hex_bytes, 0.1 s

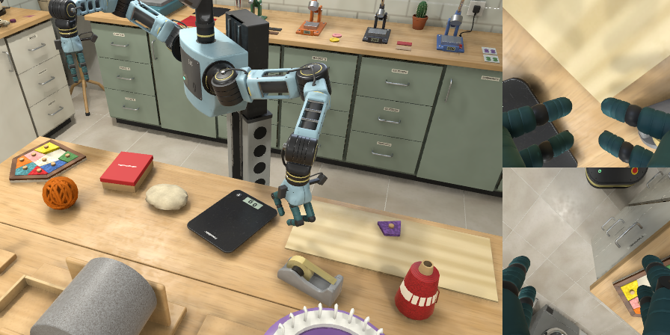R -627 634 1484, 0 100 0, 45 0 -90, 112, tips 19 -66 131, 19 66 131, -19 66 131, -19 -66 131. L 107 781 852, -6 100 -2, 46 1 -89, 24, tips 19 20 109, 19 -20 109, -19 -19 109, -19 20 109. Base. Camera 851, 0 58 81, 100 0 0

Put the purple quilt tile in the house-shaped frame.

80080080080080080000080080080080080080080080080080080080092A8F58017F77F6715C92800800800800800800800800800800800800800800800
